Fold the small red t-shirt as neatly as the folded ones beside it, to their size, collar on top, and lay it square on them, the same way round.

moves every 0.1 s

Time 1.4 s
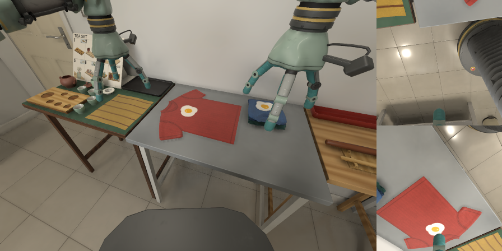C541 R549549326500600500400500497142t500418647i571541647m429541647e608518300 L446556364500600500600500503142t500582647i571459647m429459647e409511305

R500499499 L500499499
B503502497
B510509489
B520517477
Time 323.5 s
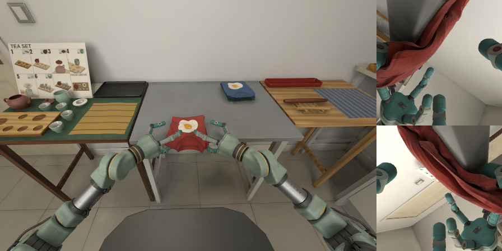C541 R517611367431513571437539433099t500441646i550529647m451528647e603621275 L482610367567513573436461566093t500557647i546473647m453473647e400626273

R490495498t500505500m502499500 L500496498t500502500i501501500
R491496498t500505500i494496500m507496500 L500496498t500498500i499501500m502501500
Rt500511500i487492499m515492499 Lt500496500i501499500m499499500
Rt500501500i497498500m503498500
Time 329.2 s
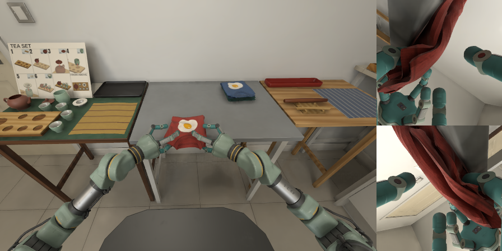C542 R511614362429512570439539431054t500464646i530517645m471517645e600627274 L481614362566513574435461565056t500538646i531482646m469482645e401631267

Rt500498501i503502501m496502501 Lt500500501i502499501m498499501
Lt500503501
Rt500499501i503501501m497501501 Lt500499500i502499501m498499501
R500499499 L500499499
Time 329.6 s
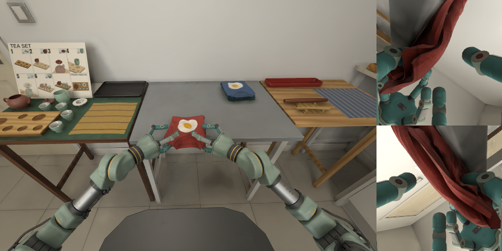C542 R512610362430512570438539431058t500463647i532519646m468518646e600623273 L483609362566513574435461565057t500537647i532481647m468482646e402626268

Rt500502500m501499500 Lm501501500
Le497497501
Rt500503500i497499500m503499500 Lt500497500i497502500m503502500
R500499499t500505499i494497499m506497499 L500500499t500496499i493504498m506503498
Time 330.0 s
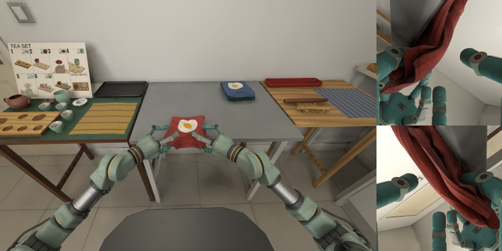C542 R510614362429512570439539431053t500466647i530517646m470517646e599628273 L481614362566513574435461565052t500534646i530483647m470483646e400630267

R500500499t500502500i497499500m502499500 Lt500498500i497502500m502501500
Rt500506498i493496498m507496498 Lt500495499i492504498m507504498
Rt500499501i501500501m499501501 Lt500501501i501500501m499499501
Rm499501501 Lt500501501i502499501
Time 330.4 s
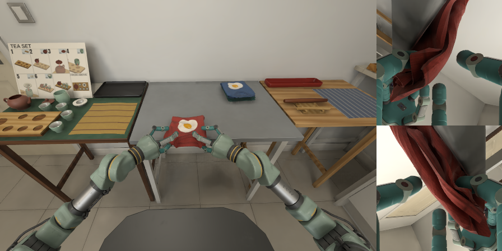C542 R510615362429512570439539431045t500469646i526515646m474515646e599628273 L481615362566513574435461565044t500531646i525485646m474485646e400630267

Rt500500501i499500500m500500501 Lt500500501i499500500m500500501
R500499499t500506498i493496498m507496498 L500499499t500495499i493504498m506504499
R500500499t500503499i498499499m502499499 L500500499t500498500i498501500m501501500
R500501499t500509497i490494496m510494496 L500501499t500491497i490506496m510506496
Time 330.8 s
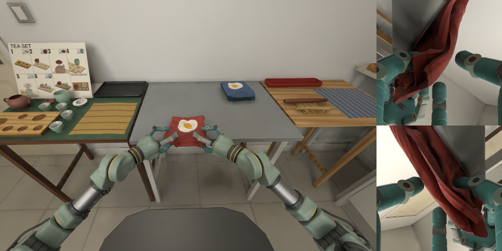C542 R510615362429512570439539431038t500472646i523513645m477514645e599628273 L481615362566513574435461565039t500529646i523487646m476486646e400630267

R500502499t500501501i500500501m500500501 L500502499t500498501i499501501m501501501
R500502499t500502501i499499501m501499501 L500502499t500499500m500500501
R500503499t500501502i500500503m500500503 L500503499t500494499i492504498m507504498
R500503499t500503500m502499501 L500503499t500498501i499501501m501501501
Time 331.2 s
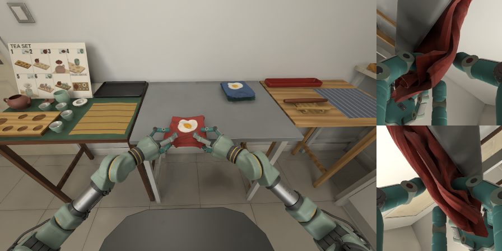C542 R510616362429512570439539431033t500475647i521512646m479512647e599629273 L481616362566513574435461565027t500523645i518490645m481489645e400630266

R500503499t500505500i497498500m503498500 L500503499t500497501i497502501m503502501
R500502499t500502499i497498499m503498499 L500502499t500498501m501500502
R500503499t500513495i483490492m517490492 L500502499t500495500i497502501m503502501
R500503499t500522489i472484482m528484482 L500503499t500495500m504502500
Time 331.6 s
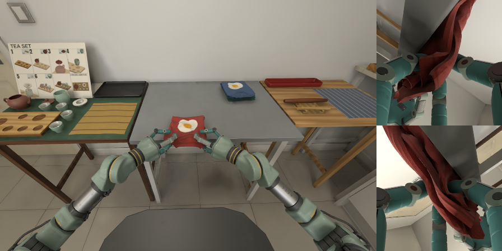C542 R510617362429512570439539431013t500484644i512507644m488507643e599629272 L481617362566513574435461565022t500520647i517491647m483490647e400631266

R500503499t500526486i469482477m531482477 L500503499t500495500i495503500m505503500
R500503499i475486481m524487482 L500503498t500495500
R500502498t500519489 L500502498t500489495i485508492m514508493
Ri475487481 Lt500481490i475514483m524514484
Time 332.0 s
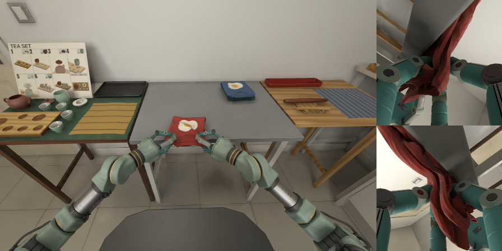C542 R510619362429512570439539431005t500489643i510504642m492503641e599629272 L481619361566513574435461565008t500512645i511494646m489495645e400631265

Ri474487481m524488482
Rt500519488m524488481 L500499499t500490494i482510489m516507490
Ri474486480 L500499499t500485492i477513484m521509486
R500499499m525488481 Lt500485491i476514483m522510485
L500499499t500480487i470517476m527513478
Lt500479486i469518474m529514476
Lt500478486
Rt500520488
hold
Ri473486480
Rm525487480
Rt500520487i473485479
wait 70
R500497500498500500500 L499497499499500500500
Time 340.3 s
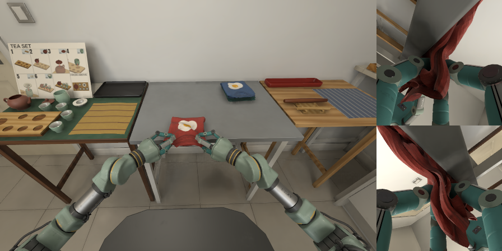C542 R510619362429512570439539431005t500489643i510505643m492503642e599629272 L481619361566513574435461565003t500509644i510494645m491498644e400631265

R501495500496499500500 L499495499497499500500
R501492501495498500500 L499492499496498500500
R501492501494498500500 L499492499495498500500
R501491501494498500500 L499491499494498500500
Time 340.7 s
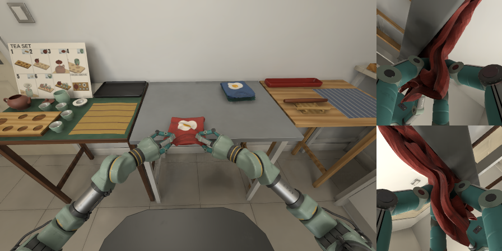C542 R511617363428516568440535428005t500489643i510505643m492503642e600627274 L481618361565516574434464566003t500509644i510494645m491498644e401631266

R501491502494498500500 L499491499494498500500
R501491502495498500500 L499490499494498500500
R501491502495498500500 L499490499494498500500
R501491502494498500500 L499490500494497500500
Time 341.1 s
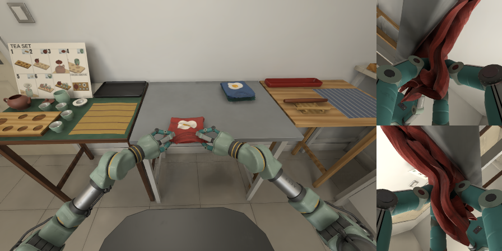C542 R511615363427520565441530425005t500489643i510505643m492503642e601624277 L481615361563521575432468566003t500509644i510494645m491498644e402631268

R501490503493497500500 L499490500493497500500
R501490503492497500500 L499489500493497500500
R501490504492497500500 L499488500492497500500
R501490504492497500500 L500488500492497500500
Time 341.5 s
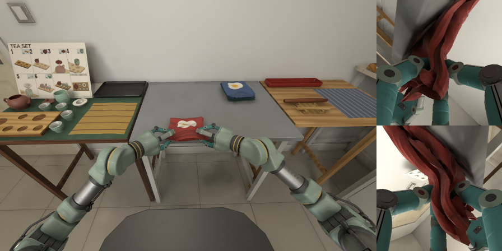C542 R511613365425525561444524421005t500489643i510505643m492503642e603620281 L481613362561527575430474566003t500509644i510494645m491498644e403630271

R500489504492497500500e506481518 L500487501492497500500
R500489504492497500500 L500487501492497500500
R500489504492497500500 L500487502492498501500
R500492503494498500500
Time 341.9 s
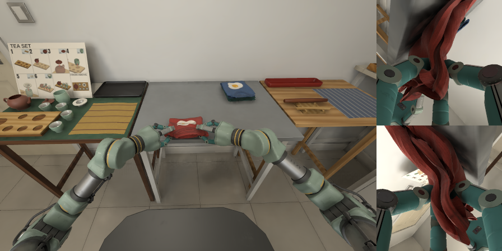C542 R510610366423529557446518418004t500489643i510505643m492503642e604615286 L481610362559532574428479566003t500509644i510494645m491498644e403627276

L500494500496499500500
hold
hold
L499498499500500500500
hold
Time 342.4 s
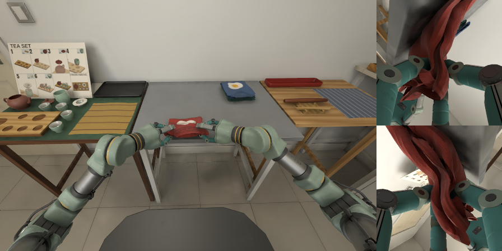C542 R510610366423531555447516417004t500489643i510505643m492503642e605613288 L481609362558535573428481567003t500509644i510494645m491498644e404626279

hold
R500498499 L499498499
R500495499e500497501 L500495499e501498500
R500490499e500491501 L500490499e501492500
R500482499e500483501 L500482499e501484500
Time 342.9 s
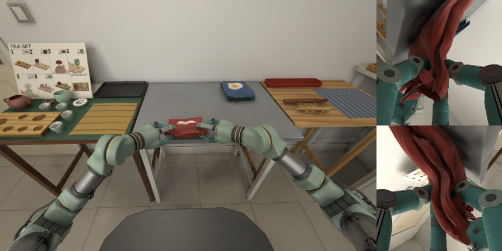C542 R510609366423531555447516417004t500489643i510505643m492503642e605613288 L481608363558535573428481567003t500509644i510494645m491498644e404626279

R501474499e500476501 L499475499e501476501
R501467498e500471502 L499467498e500471503
R500465498e500470502 L499466498e500470503
R500466499e499470502 L499467498e500470503
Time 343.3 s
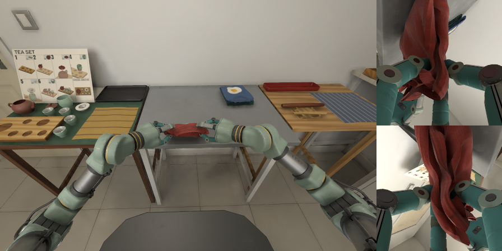C542 R511604366423531556446516417004t500489643i510505643m492503642e605609287 L481603362559535573428481567003t500509644i510494645m491498644e403622279

R500469499e499471501 L499469499e500471501
R500470499e499471501 L500469499e501471501
R500470499e499471501 L500469499e501471501
R500469499e500471501 L500469499e501471501
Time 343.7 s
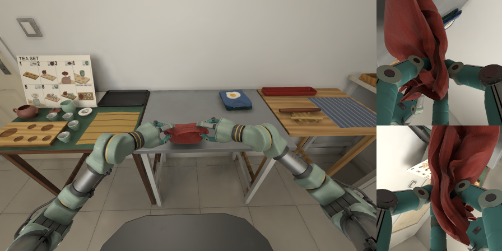C542 R515604365423531556446516417004t500489643i510505643m492503642e608610287 L485603362559535573429481567003t500509644i510494645m491498644e407622279

R500469499e500471501 L499470499e500471501
R500471499e500472500 L499471499e500472500
R500471498e500472500 L499471499e500471500
R501471498e500471500 L500470499e500471500
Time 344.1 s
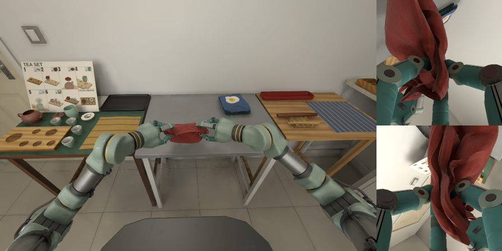C541 R512601365423531556446516417004t500489643i510505643m492503642e606607287 L482600362559535573428481567003t500509644i510494645m491498644e405619279

R501469499e500470500 L500470498e500470500
R501469499e499470501 L500469498e501470500
R500471499e499471500 L499471498e501471499
R500476499e499473499 L499476499e501474496
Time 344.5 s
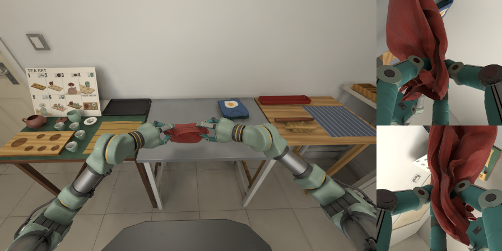C541 R509602365423531556446516417004t500489643i510505643m492503642e603608287 L479601361559535573428481567003t500509644i510494645m491497644e402620279

R500484498e499481499 L499484499e501481497
hold
R500496498
hold
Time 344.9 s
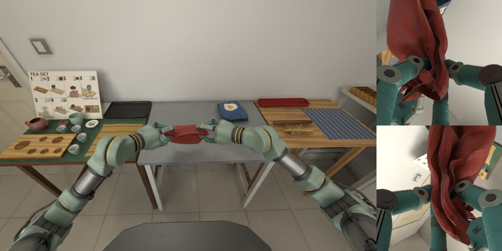C541 R511605366423531556446516417004t500489643i510505643m492503642e605609287 L482604362559535573428481567003t500509644i510494645m491497644e404621278

hold
R500497499
hold
hold
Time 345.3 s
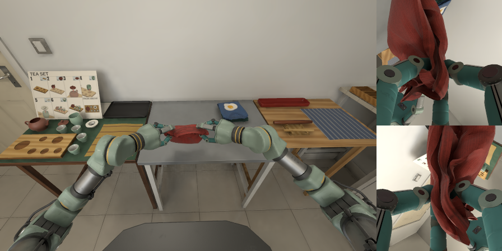C542 R511604362423531556446516417004t500489643i510505643m492503642e604607283 L481603359559535573429481567003t500509644i510494645m491497644e403620275

hold
hold
hold
B502497501
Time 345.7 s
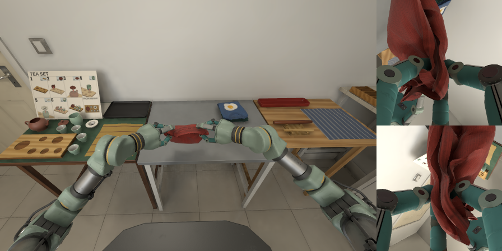C542 R511604362423531556446516417004t500489643i510505643m492503642e604607283 L481603359559535573429481567003t500509644i510494645m491497644e403620276

B506490502
B510481504
B515472506
B520465507
